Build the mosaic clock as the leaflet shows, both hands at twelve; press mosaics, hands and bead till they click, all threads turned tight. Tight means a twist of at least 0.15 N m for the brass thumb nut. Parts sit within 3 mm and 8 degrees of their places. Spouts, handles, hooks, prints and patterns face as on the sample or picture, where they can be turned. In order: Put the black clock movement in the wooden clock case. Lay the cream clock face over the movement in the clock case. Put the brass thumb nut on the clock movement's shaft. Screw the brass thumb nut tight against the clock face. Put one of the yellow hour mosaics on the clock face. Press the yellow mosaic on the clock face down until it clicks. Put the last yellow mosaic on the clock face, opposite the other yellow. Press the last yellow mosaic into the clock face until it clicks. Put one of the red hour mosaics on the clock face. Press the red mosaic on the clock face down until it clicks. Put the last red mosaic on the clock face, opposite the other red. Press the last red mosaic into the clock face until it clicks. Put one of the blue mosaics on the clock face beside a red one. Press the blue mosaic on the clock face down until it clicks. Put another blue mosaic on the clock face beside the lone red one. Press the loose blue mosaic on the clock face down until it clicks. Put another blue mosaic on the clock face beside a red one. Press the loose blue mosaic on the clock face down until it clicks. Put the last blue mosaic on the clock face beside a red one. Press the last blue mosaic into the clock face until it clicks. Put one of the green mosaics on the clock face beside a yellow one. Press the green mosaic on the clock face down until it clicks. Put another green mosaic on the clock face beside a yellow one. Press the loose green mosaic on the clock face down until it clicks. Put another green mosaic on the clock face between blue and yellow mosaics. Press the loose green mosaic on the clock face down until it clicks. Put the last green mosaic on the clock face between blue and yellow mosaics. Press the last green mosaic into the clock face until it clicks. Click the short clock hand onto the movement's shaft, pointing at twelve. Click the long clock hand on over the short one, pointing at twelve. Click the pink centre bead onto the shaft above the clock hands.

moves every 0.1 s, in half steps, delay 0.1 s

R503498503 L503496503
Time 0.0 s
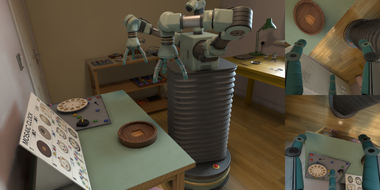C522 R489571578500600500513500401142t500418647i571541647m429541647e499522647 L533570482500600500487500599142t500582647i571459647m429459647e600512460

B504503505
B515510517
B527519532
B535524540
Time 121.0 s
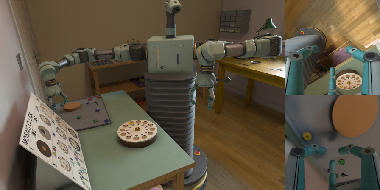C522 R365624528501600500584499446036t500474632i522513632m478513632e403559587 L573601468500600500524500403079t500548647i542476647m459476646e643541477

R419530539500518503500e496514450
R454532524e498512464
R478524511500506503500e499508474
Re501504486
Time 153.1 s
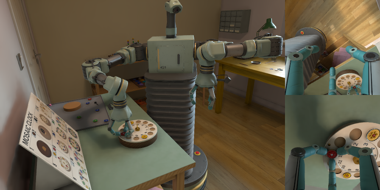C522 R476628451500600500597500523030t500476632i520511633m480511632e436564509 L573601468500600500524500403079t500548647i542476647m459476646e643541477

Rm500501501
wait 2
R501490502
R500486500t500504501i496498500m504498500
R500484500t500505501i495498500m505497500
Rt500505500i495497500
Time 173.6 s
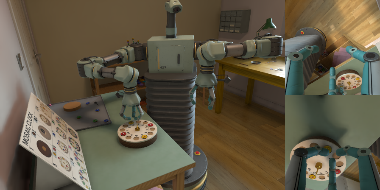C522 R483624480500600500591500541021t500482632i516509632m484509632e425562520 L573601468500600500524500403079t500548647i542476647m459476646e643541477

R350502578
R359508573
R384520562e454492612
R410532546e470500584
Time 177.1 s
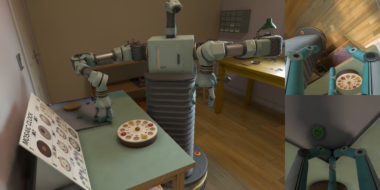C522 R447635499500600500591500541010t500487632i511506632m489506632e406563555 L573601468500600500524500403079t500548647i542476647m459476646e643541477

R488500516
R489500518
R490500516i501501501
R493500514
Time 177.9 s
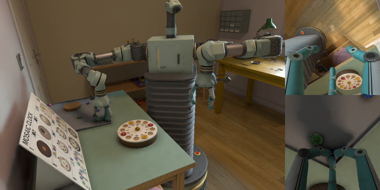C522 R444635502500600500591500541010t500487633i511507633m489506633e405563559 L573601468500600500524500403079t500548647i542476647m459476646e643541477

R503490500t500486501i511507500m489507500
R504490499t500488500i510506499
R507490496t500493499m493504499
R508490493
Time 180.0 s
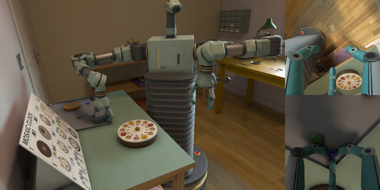C522 R444636501500600500591500541036t500474633i522513632m478513632e405564559 L573601468500600500524500403079t500548647i542476647m459476646e643541477

hold
Rt500505500i497498500m503498501
Ri496498500
Rt500505500i496498500m504498500
Rt500503500i496497500m504497500
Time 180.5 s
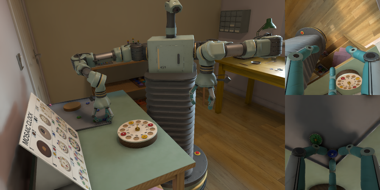C522 R444636501501600499591500541031t500478633i520512632m479512633e405564559 L573601468500600500524500403079t500548647i542476647m459476646e643541477

Rt500503500i496497500m505497500
Rt500498500i501500500
Rt500499499i499499499m501500499
Rt500502498i496497498m502500498
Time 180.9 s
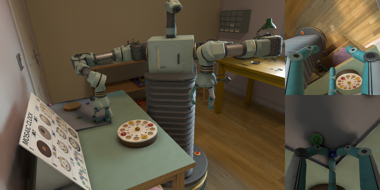C522 R444636501501600499591500541024t500480633i518511633m483509633e405564559 L573601468500600500524500403079t500548647i542476647m459476646e643541477

hold
Rm502500499
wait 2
R503494503
R503484503
R507458496500504500500
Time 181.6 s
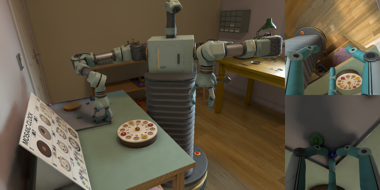C522 R444636502500600500591500541023t500480632i517510632m483509631e405564559 L573601468500600500524500403079t500548647i542476647m459476646e643541477

R514434485500508500500t500502500i498498499m503499499
R537422451500516500500
R562428416500520500500m502499500
R587448384501524502500t500501500i499499499m501499500
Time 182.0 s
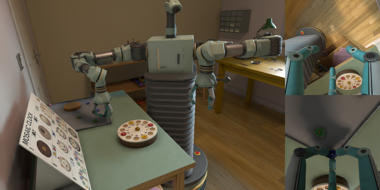C522 R447627498500600500593500536022t500481632i516509632m484509632e406561557 L573601468500600500524500403079t500548647i542476647m459476646e643541477

R598468366500526500500
R604486361500528500500e586498340
R601496366500528500500t500501499
R590504384500524500500
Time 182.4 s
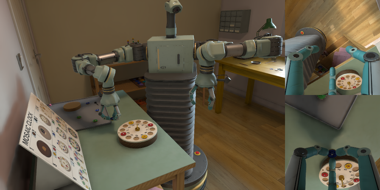C522 R462622476500600501598500522022t500480632i516509632m484509632e415560533 L573601467500600500524500403079t500548647i542476647m459476646e643541477

R571506408498520501500
R546510441497516500500i498499499m501498499
R525514468t500503499i497498499m502497499
Ri498499499m501498499
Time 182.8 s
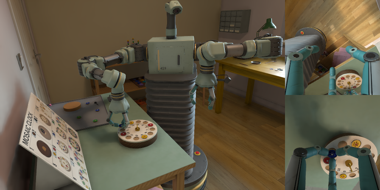C522 R474624461500600501599500511022t500480632i516509632m484509632e428561516 L573601468500600500524500403079t500548647i542476647m459476646e643542477

Rt500502499
hold
hold
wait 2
R500498503
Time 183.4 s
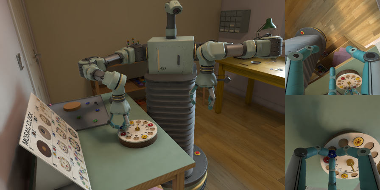C522 R474625460500600500600500510022t500480632i516509632m483509632e429562515 L573601468500600500524500403079t500548647i542476647m459476646e643542477

hold
hold
R500498503
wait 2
R500500503500504500500
R498502504500506500500
R498508504
R498510504500504500500
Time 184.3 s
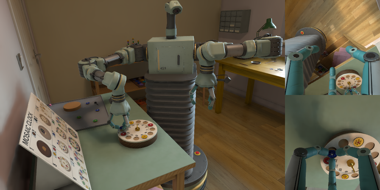C522 R474626460500600500600500508022t500480632i516509632m483509632e429562515 L573601468500600500524500403079t500548647i542476647m459476646e643542477

R500510503
R500508503m501499499
Rt500501500i500499500m500499500
Rt500499500i501500500m499500500
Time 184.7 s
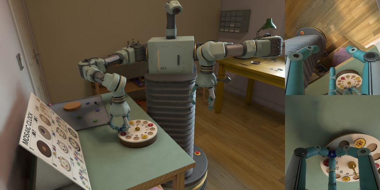C522 R474627461500600500600500507022t500481632i516509632m483509632e429563515 L573601468500600500524500403079t500548647i542476647m459476646e643542477

Rt500497500i502501500m498501500
Rt500496500i503502500m497502500
Ri504503500m497503500
hold
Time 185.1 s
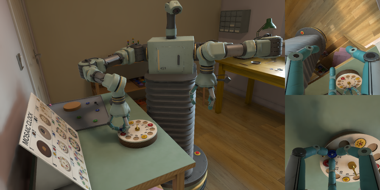C522 R474628461500600500600500507027t500477633i518510632m481510632e429564515 L573601468500600500524500403079t500548647i542476647m459476646e643542477

hold
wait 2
R501494502
R501490502t500505500i497498500m504498500
R501488502t500506500i496498500
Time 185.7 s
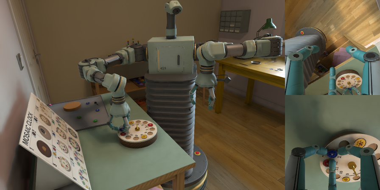C522 R474628461500600500600500507031t500477633i520512632m479511632e429564515 L573601468500600500524500403079t500548647i542476647m459476646e643542477

Rm504498500
Rt500504500i496498500m504498500
Rt500503500i496498500m504498500
Rt500503500m504498500
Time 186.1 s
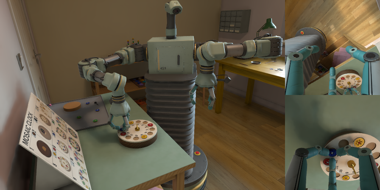C522 R474627461500600500600500507021t500483633i516510632m484509632e429563515 L573601468500600500524500403079t500548647i542476647m459476646e643542477

Rt500503498i495497497m506497497
Rt500501500i498499500m501499500
Rt500504498i495497497m505497497
Rt500499500i502501501m499501501
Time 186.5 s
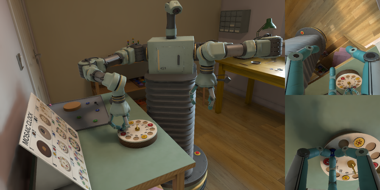C522 R474627461500600500600500507010t500487632i511507631m489506631e429563515 L573601468500600500524500403079t500548647i542476647m459476646e643542477

Rt500499501i501501502
R501502502
R501506502m498501501
R501512502
R500516503
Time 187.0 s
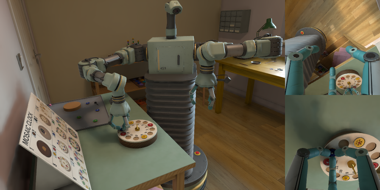C522 R474627461500600500600500507013t500486633i512508633m488507632e429563515 L573601468500600500524500403079t500548647i542476647m459476646e643542477

R500520503
R498520501
R498520501i500499501m500500501
Rt500499502i500499501m500500501
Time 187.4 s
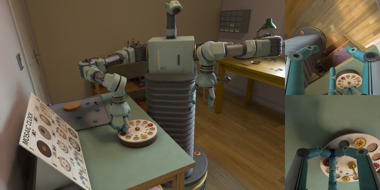C522 R474628461500600500600500506013t500486631i513508632m487507632e429564515 L573601468500600500524500403079t500548647i542476647m459476646e643542477

R498514501t500498502i501500501m499500501
R498508501t500496502i503501501m497502501
R498496501t500494501i504502501m495503501
R500484503t500494502i505503502m495503502
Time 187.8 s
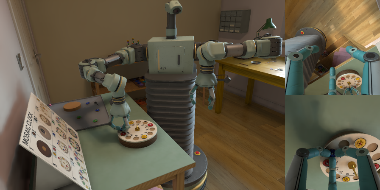C522 R474628460500600500600500507014t500486630i513508631m487507631e429564515 L573601468500600500524500403079t500548647i542476647m459476646e643542477

R500476503t500494503i505503502m495503502
R501474504m498501500
Rt500499500i501500500
Rt500501500
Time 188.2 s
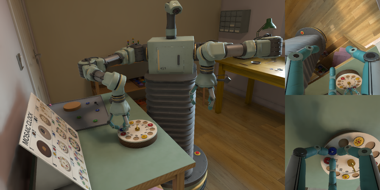C522 R474625460500600500600500507026t500479633i518510633m482510632e429562515 L573601468500600500524500403079t500548647i542476647m459476646e643542477

Ri499500500
Rm500500501
hold
R500496503
R498496504
R495494510
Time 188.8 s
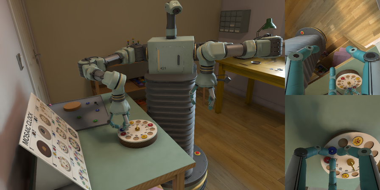C522 R474625460500600500600500507025t500480633i517510633m482510633e429562515 L573601468500600500524500403079t500548647i542476647m459476646e643542477

R484494524500498500500
R470492548500496500500
R451494577500490500500t500494500i505503500m496502500
R433496606500482500500
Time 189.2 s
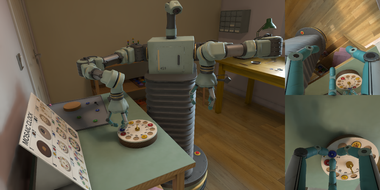C522 R471624465500600500600500508025t500480633i517510633m482511633e427561518 L573601468500600500524500403079t500548647i542476647m459476646e643542477

R418496628500472500500i504502500
R410498643500464500500
R405498650500458500500i501500500
R405498652502456499500
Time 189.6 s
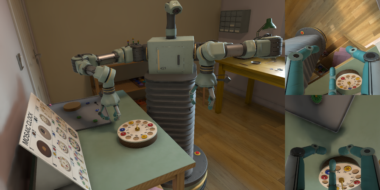C522 R458624485500600500597500523035t500474633i522513633m478512633e414560535 L573601468500600500524500403079t500548647i542476647m459476646e643542477

R405498650503454500500
R406498651501452502500
R406500648501454502500
R409504646500456500500
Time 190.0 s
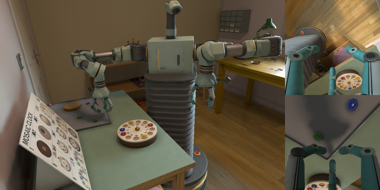C522 R442624509500600500588500548035t500474633i522513633m478512633e404559564 L573601468500600500524500403079t500548647i542476647m459476646e643542477

R419514629500460500500
R436526606501466502500
R457532572501476502500
R476530539501484502500
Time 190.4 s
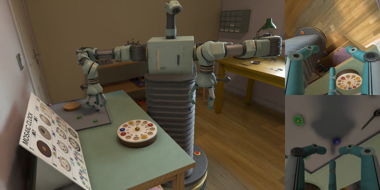C522 R429627529500600500576500565035t500474633i522513633m478512633e404560593 L573601468500600500524500403079t500548647i542476647m459476646e643542477

R490520516
hold
R501502502
R503498500500500500500
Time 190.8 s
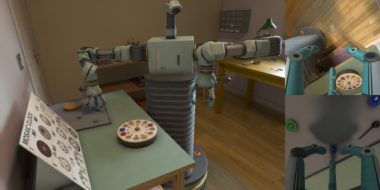C522 R427631532500600500572500569035t500474633i522513633m478512633e405560598 L573601468500600500524500403079t500548647i542476647m459476646e643542477

hold
hold
hold
hold
hold
R503496500
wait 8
R503504503500494500500
R503510503500488500500
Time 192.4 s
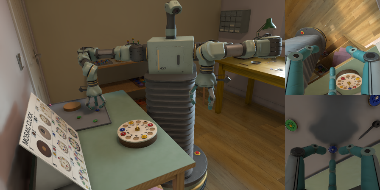C522 R427630532500600500572500569035t500474633i522513633m478512633e405560598 L573601468500600500524500403079t500548647i542476647m459476646e643542477

R504522505500484500500
R505530503500486500500
R504530502
R503522503
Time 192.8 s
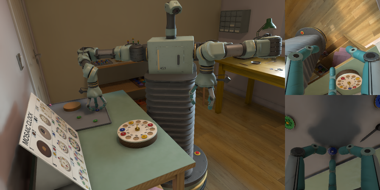C522 R427634532500600500567500574035t500474633i522513633m478512633e404560597 L573601468500600500524500403079t500548647i542476647m459476646e643542477

R501512502
hold
Rm499500500
Rt500505500i496498500m504498500
